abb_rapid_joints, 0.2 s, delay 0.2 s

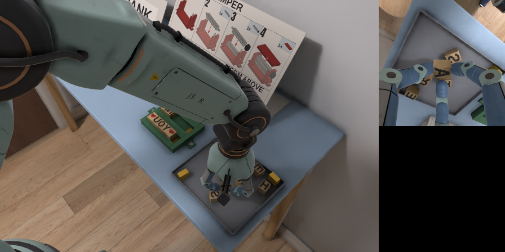R joints 18 20 108 5 44 -115, 419 -142 74, -1 1 -100, -6 100 2, 24, tips 0 -22 146, 18 12 147, -15 8 145. Torso joints 250. Base. Camera 158 -330 687, 40 47 -79, 74 -67 -3
MoveAbsJ [18.4,20.2,108.3,4.9,44.0,-115.4], vmax, fine, tool0;
g_MoveTo 24.2;
Set_thumb [0.0,-21.7,146.2];
Set_index [18.2,11.9,146.6];
Set_middle [-14.5,8.5,144.9];
Set_torso [249.7];
Set_base [0.0,0.0,0.0];

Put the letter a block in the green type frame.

MoveAbsJ [9.2,20.0,108.0,7.1,43.4,-67.8], vmax, fine, tool0;
g_MoveTo 9.3;
Set_thumb [0.0,-17.7,145.2];
Set_index [14.2,5.9,144.6];
Set_middle [-14.5,8.5,143.8];
Set_base [-0.1,0.1,0.0];
